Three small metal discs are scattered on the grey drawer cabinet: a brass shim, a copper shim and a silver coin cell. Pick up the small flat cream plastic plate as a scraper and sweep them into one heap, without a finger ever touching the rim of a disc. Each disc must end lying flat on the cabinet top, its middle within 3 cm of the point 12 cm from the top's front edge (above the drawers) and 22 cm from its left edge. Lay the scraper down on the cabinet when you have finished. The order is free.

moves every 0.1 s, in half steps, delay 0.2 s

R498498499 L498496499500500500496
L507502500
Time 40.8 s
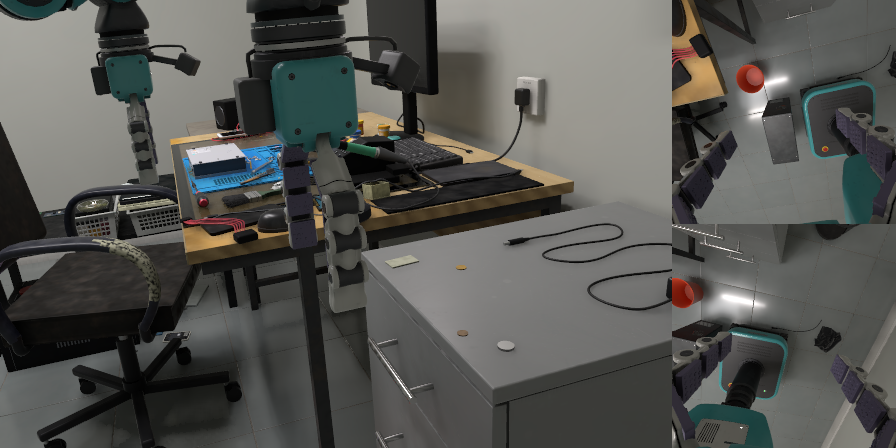C519 R496543354500600500528500404116e410433319 L433543451500600500528500404116e362425399

L521508505501500498485
L551522511502498494500
L582536519503498490484
L611548527504496488500
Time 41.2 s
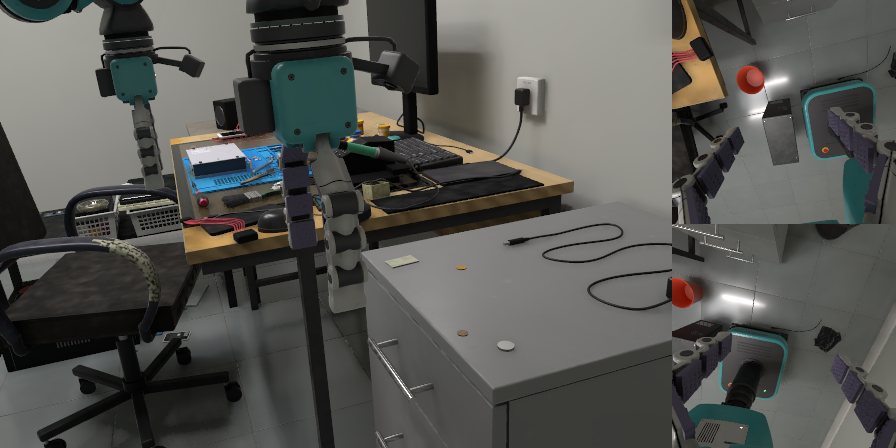C519 R496543354500600500528500404116e410433319 L435544451500600500528500404101e363426400

L626554530505496486484
L633554533506496485500
L633554533506498485484
L635554534504496483500
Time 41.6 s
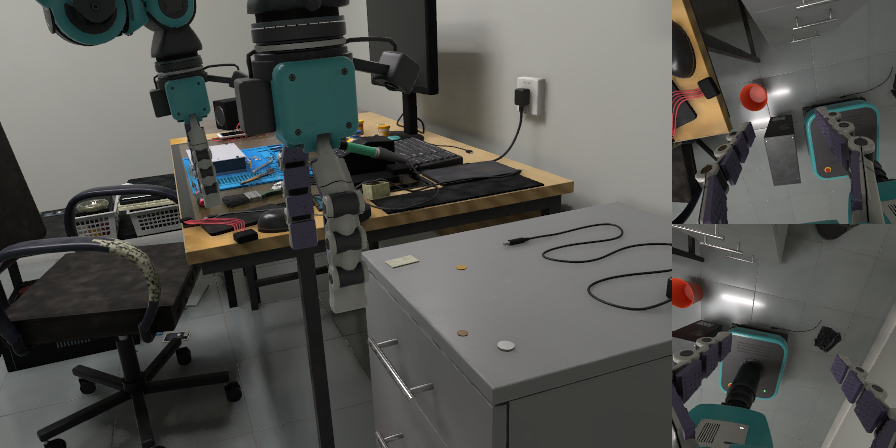C519 R496543354500600500528500404116e410433319 L454553456507600502531500405075e377431408

L636554533504496483485
R498496499 L636556533504496483500
L636556533506496485497
L633558533507496483500
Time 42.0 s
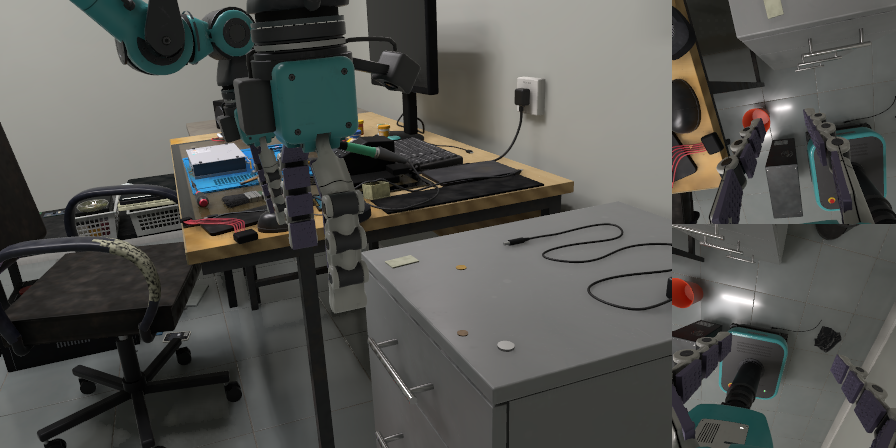C519 R496543354500600500528500404116e410433319 L478563462516599505533500405049e393441416

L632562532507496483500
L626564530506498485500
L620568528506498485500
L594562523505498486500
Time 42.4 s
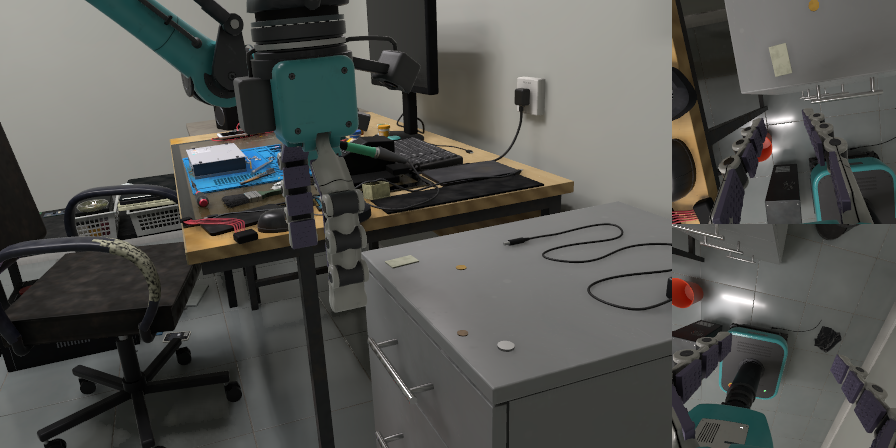C519 R496543354500600500528500404116e410433319 L502574468524597509535500406048e408455421

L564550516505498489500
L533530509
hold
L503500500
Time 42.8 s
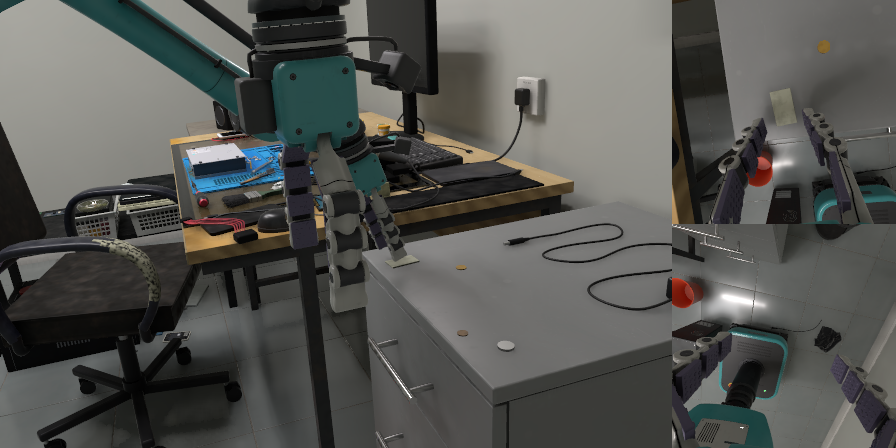C519 R496543354500600500528500404116e410433319 L518586471530595512536500407048e418471424

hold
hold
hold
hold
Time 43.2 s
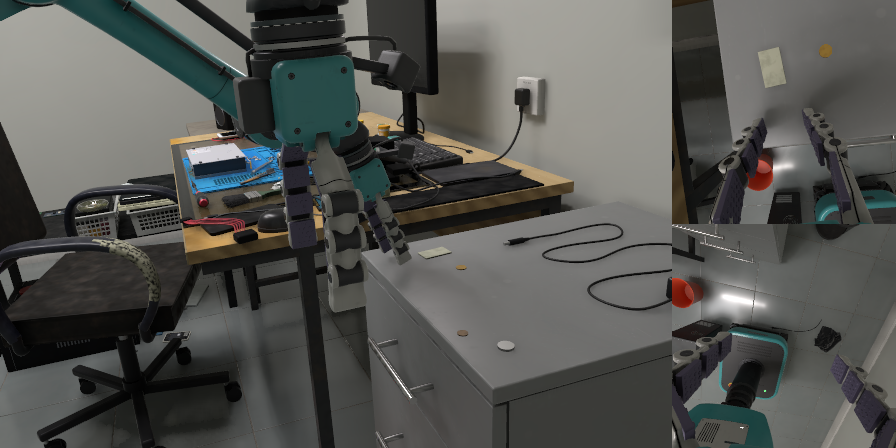C519 R496543354500600500528500404116e410433319 L519587472531594512536500407048e420473425

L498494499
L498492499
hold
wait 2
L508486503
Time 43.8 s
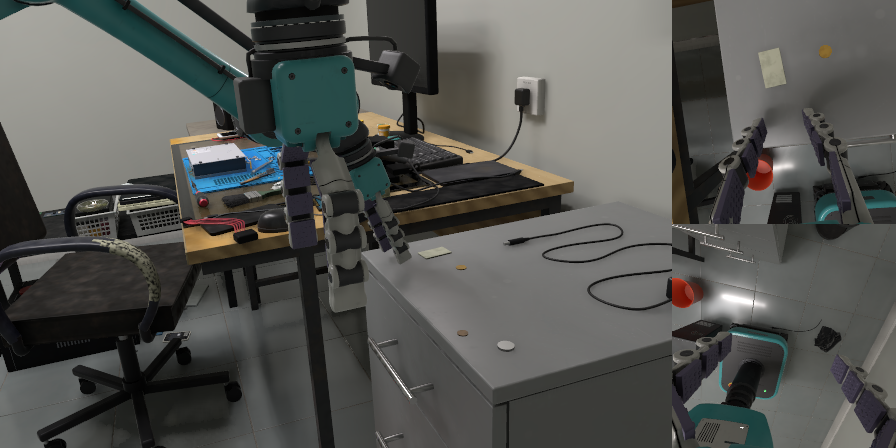C519 R496543354500600500528500404116e410433319 L519586472531594512536500407048e420473425

L523478509
L551478521
L573488532
L570502530
L551512521
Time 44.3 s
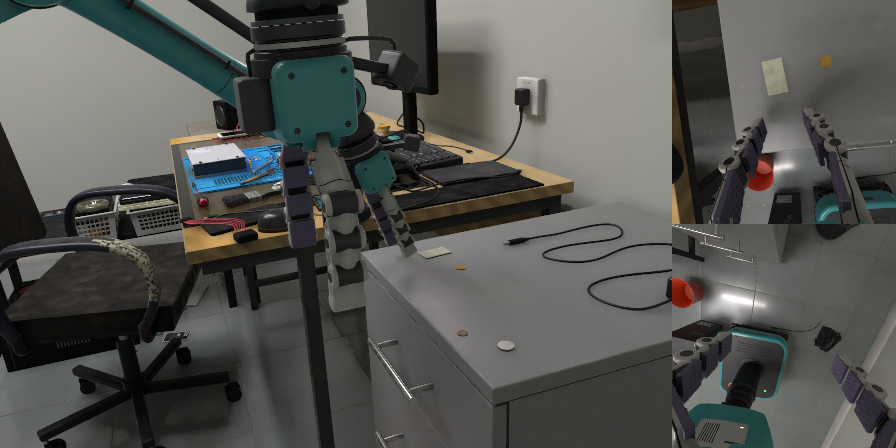C519 R496543354500600500528500404116e410433319 L522584473531594512536500407048e420475425

L526510511
hold
hold
hold
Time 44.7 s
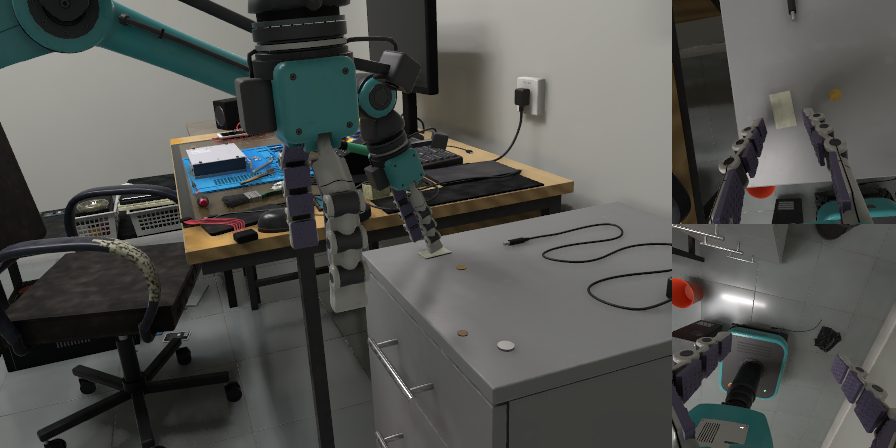C519 R496543354500600500528500404116e410433319 L533586478530595512536500407048e425487427

hold
L497500498
L497504498500498500500
L497506498
L498508496
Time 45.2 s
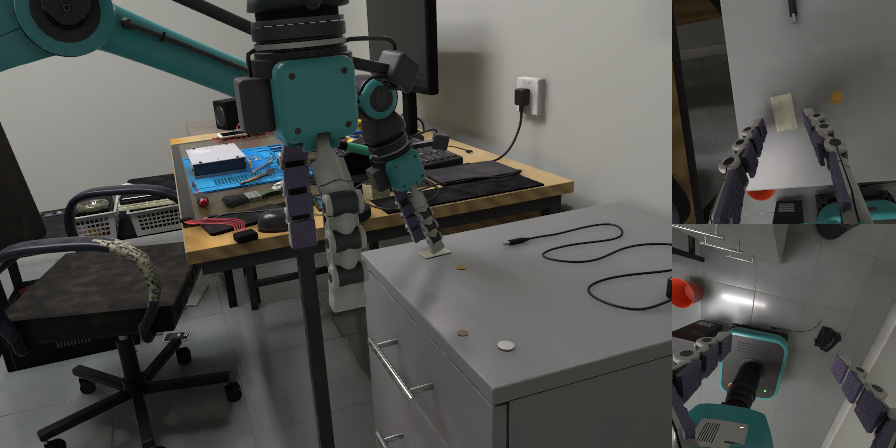C519 R496543354500600500528500404116e410433319 L533586478531594512536500407048e425487427

L500508497
L498506499
L498506499
L498504499
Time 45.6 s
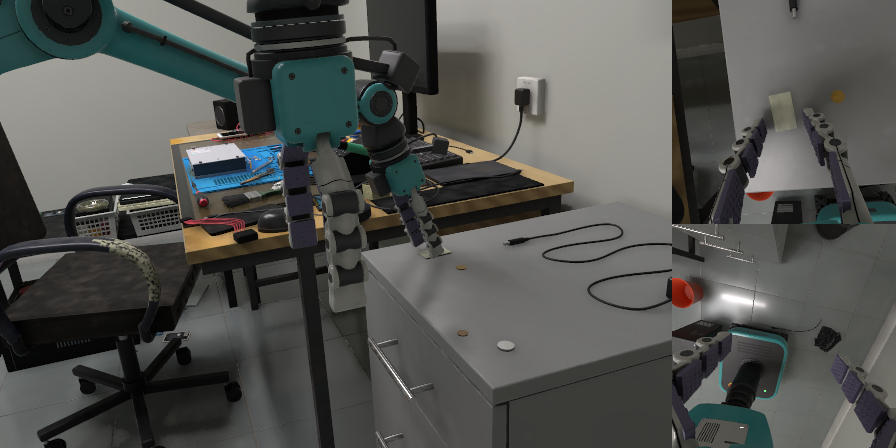C519 R496543354500600500528500404116e410433319 L533588478531594512537500407048e425488427

L498504499
L498504499
L498506499
L498496499
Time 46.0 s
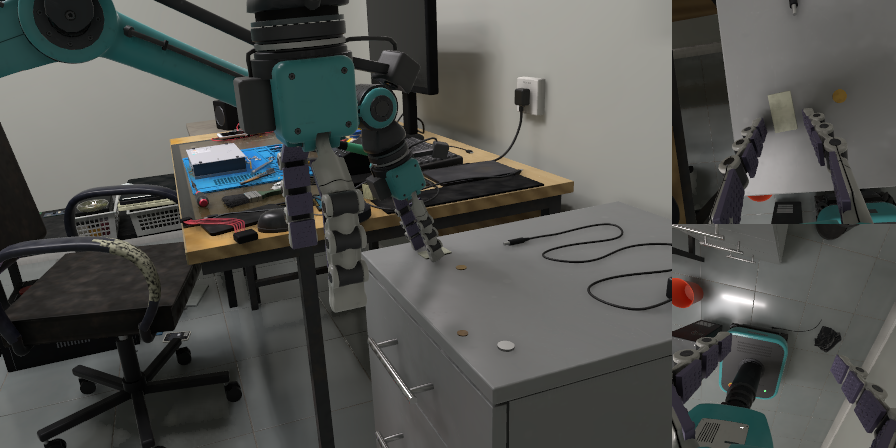C519 R496543354500600500528500404116e410433319 L533589478531594512537500407048e425489427

hold
hold
hold
hold
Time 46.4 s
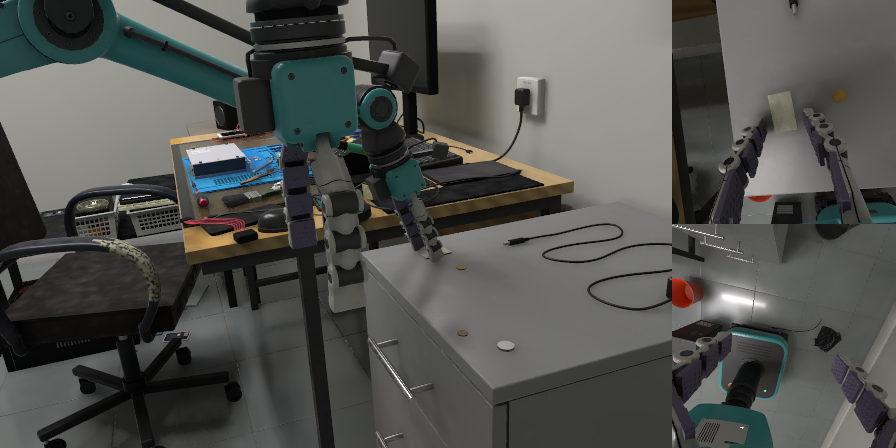C519 R496543354500600500528500404116e410433319 L533590478531594512537500407048e425489427

hold
L498496499500500500475
hold
hold
hold
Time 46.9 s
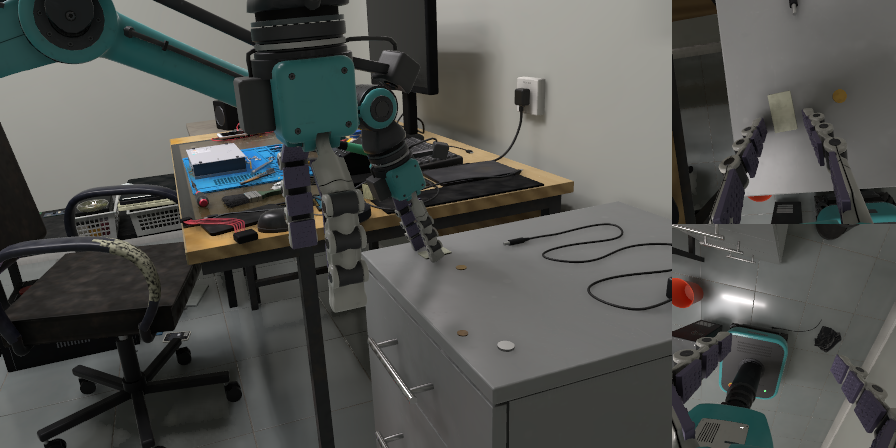C519 R496543354500600500528500404116e410433319 L533589478531594512537500407043e425489427

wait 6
L502482487499502502500
L506470475499504504500
L511472461497506508500
L511484456497506508500
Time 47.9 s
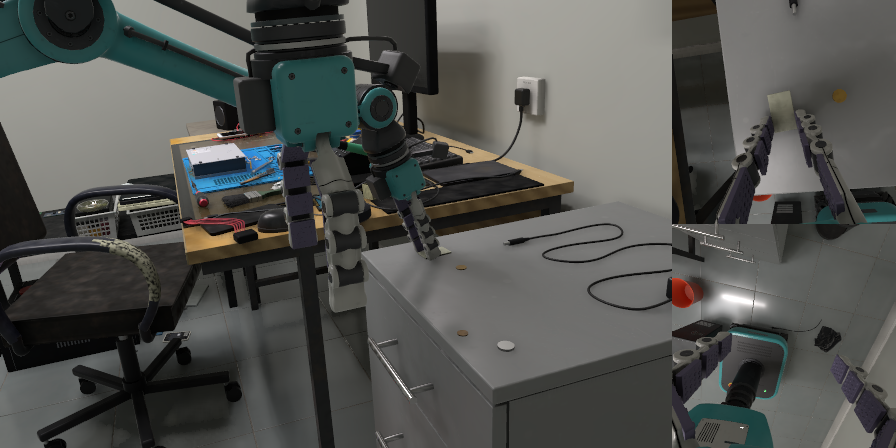C519 R496543354500600500528500404116e410433319 L533589477531594512537500407029e425489427

L506494467498504506500
L503498482
hold
hold
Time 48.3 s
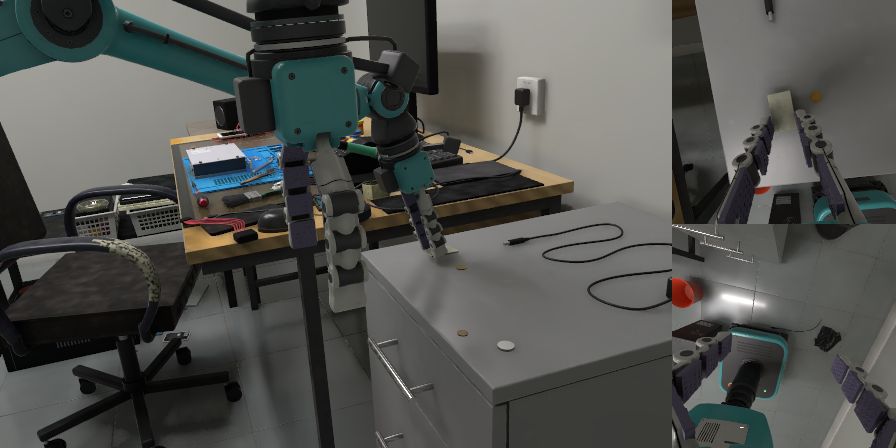C519 R496543354500600500528500404116e410433319 L535586471527596510533500406029e426489424

hold
L501502496
L501510491
L503512485
L504510481
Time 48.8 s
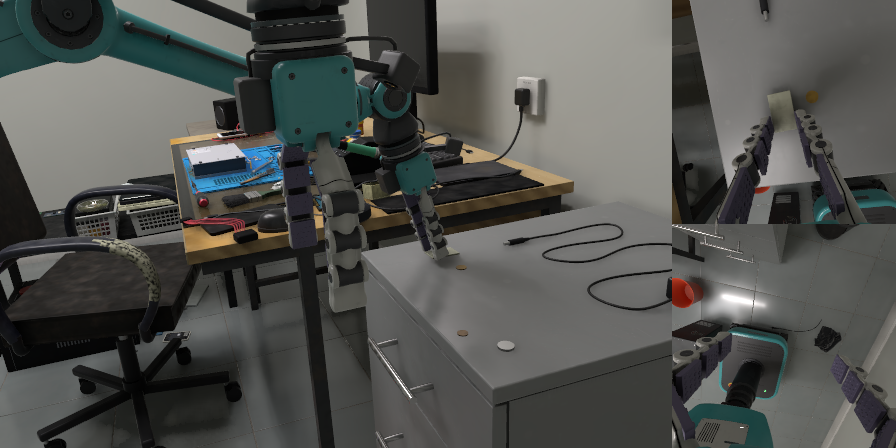C519 R496543354500600500528500404116e410433319 L535586470526596509533500406029e427489424

L508504471
L512500462
L518498447
L521496436
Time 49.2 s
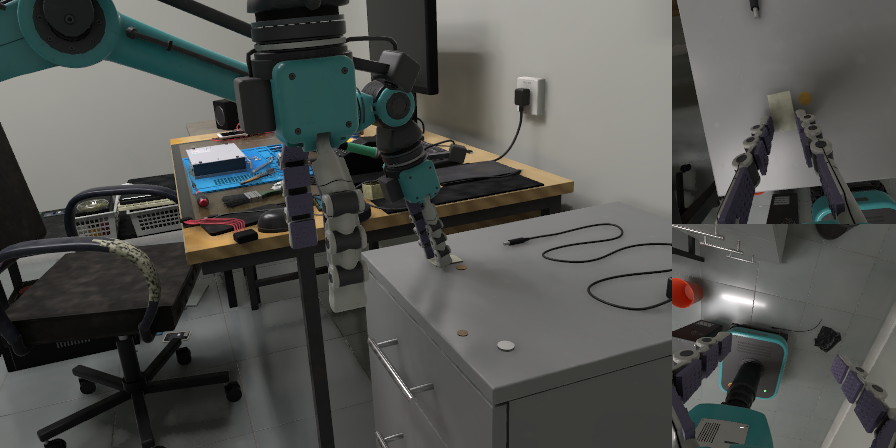C519 R496543354500600500528500404116e410433319 L536589467526596510533500406029e428490423

L520496433
L518496439
L515496454
L509496470
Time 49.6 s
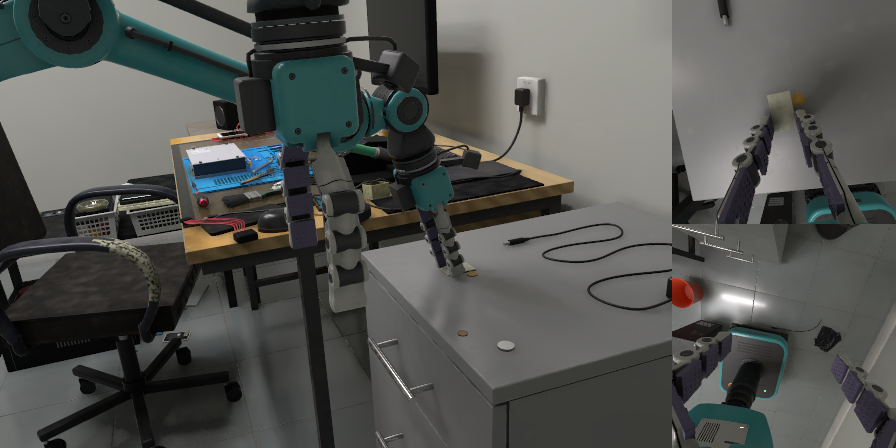C519 R496543354500600500528500404116e410433319 L539589457526596510533500406029e429490418

L503494490
L497490500
L493484500
L490476490500504500500
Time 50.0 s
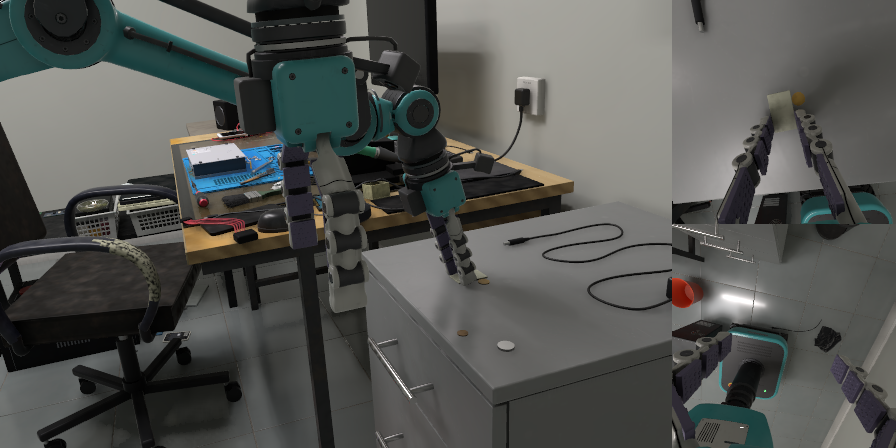C519 R496543354500600500528500404116e410433319 L541589451526596510533500406029e430490415

L482472470500518500500
L471472450500534500500
L462476436500550500500
L459480430499558502500
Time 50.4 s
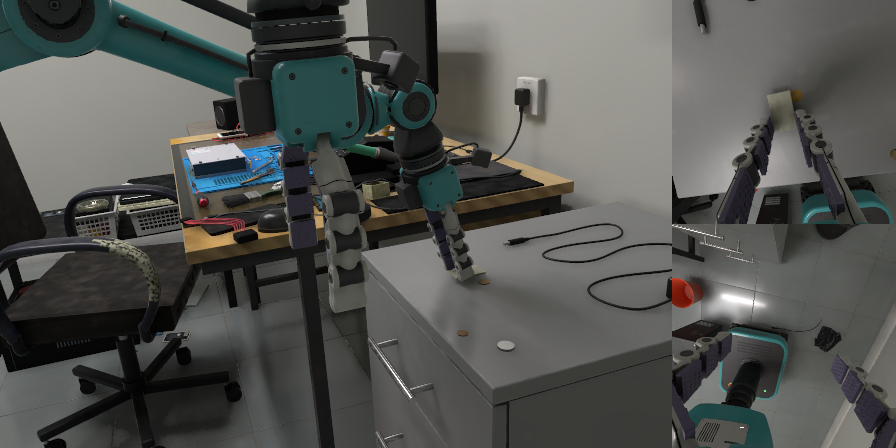C519 R496543354500600500528500404116e410433319 L540586450527596509530500405029e429486415

L460486428499562502500
L462492426499562502500
L463496427499562502500
L464498426499562502500
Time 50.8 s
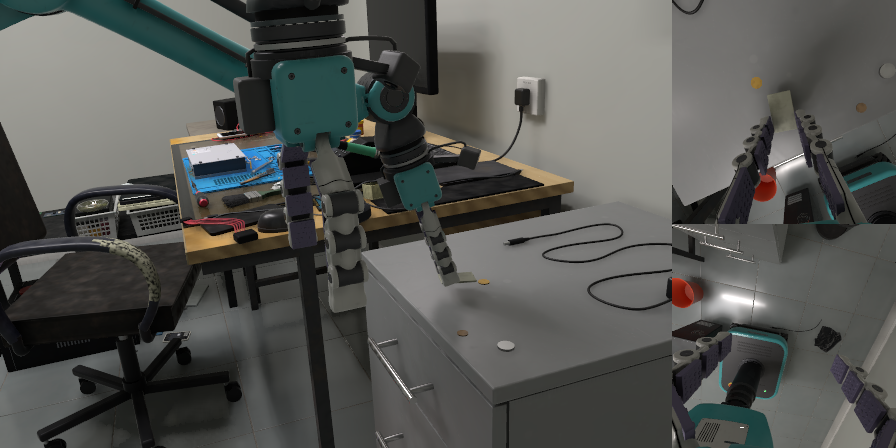C519 R496543354500600500528500404116e410433319 L534583438528596500498500400029e426475412

L467500425499562502500
L470502425499562502500
L473506427499560502500
L475508431500556500500
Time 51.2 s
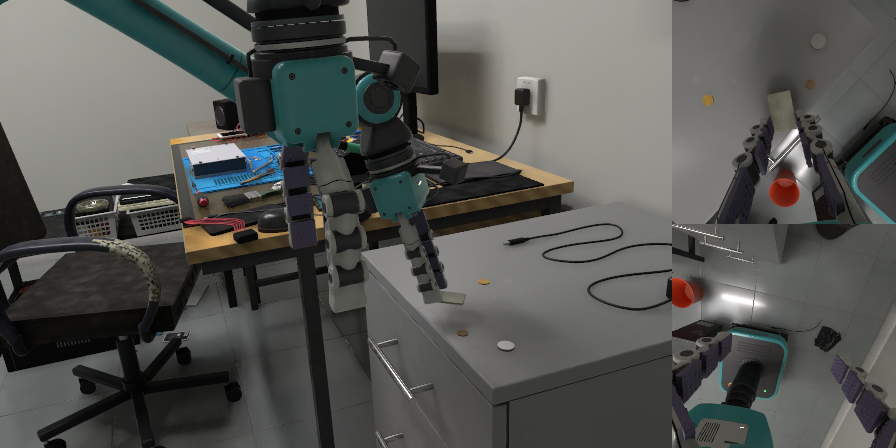C519 R496543354500600500528500404116e410433319 L527583425526596490462500408029e424470409

L482510446500544500500
L488508462500530500500
L493506483500516500500
hold
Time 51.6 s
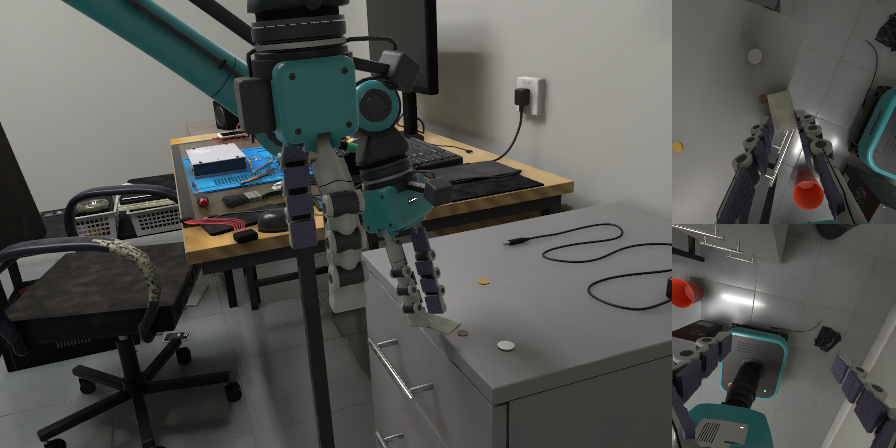C519 R496543354500600500528500404116e410433319 L523585413520596482433500426029e424470406

L498498499500502500500
hold
hold
L500504503502502501500
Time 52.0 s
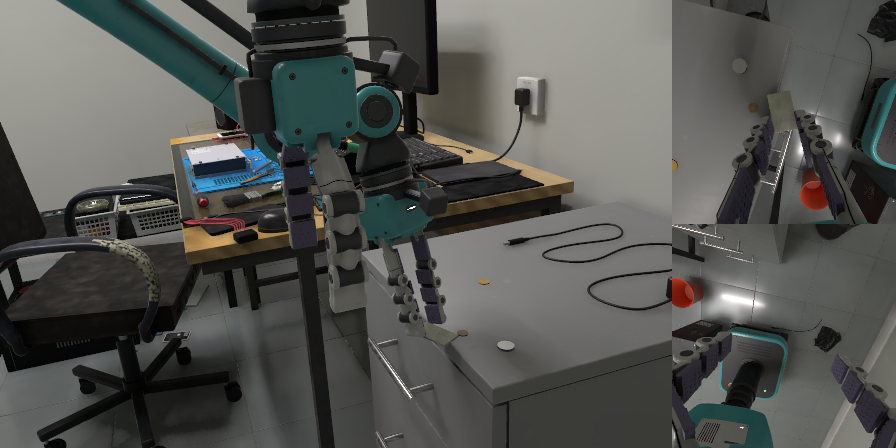C519 R496543354500600500528500404116e410433319 L522586411519596480428500431029e425470406

L504512505503504502500
L509514509
L514510512
L519504518500498500500
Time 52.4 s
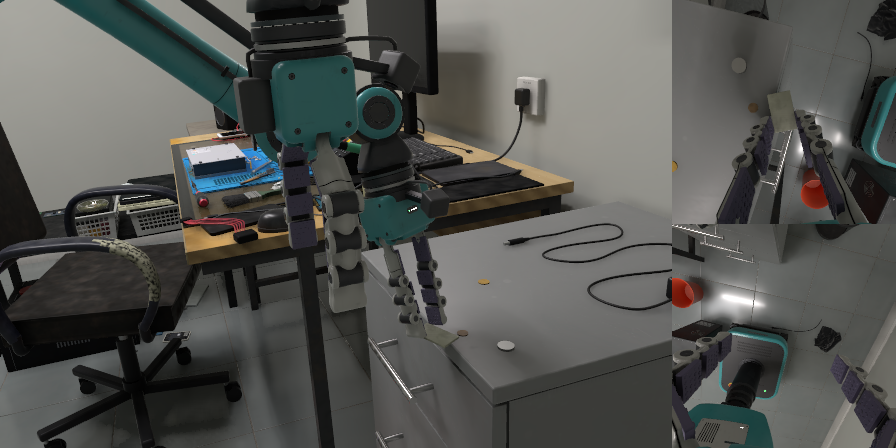C519 R496543354500600500528500404116e410433319 L523587412518597481427500432029e425472406

L524500525500492500500
L536498533500480500500
L541498539501470498500
L545496544501462498500
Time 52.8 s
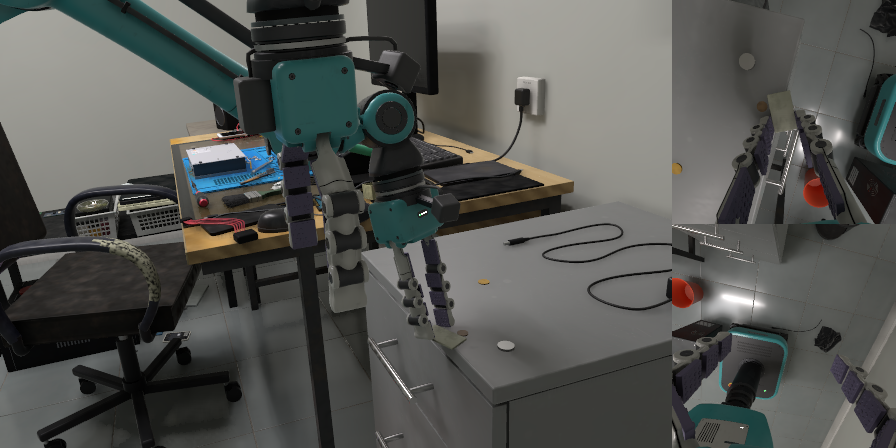C519 R496543354500600500528500404116e410433319 L526589414517597481427500431029e427476407

L544496548501460498500
L542496552500460500500
L538496554500460500500
L536496557501460498500
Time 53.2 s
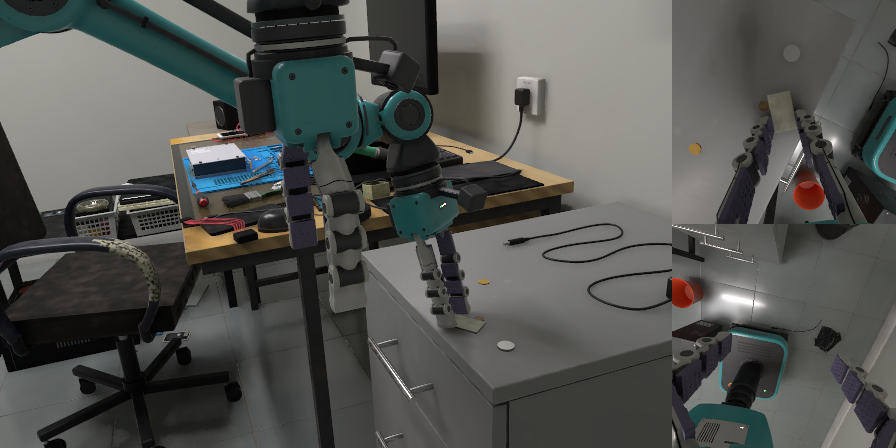C519 R496543354500600500528500404116e410433319 L534589422520597486443500418029e429482409

L530496558501460498500
L525496555501464498500
L520496548501468498500
L513496536501476498500
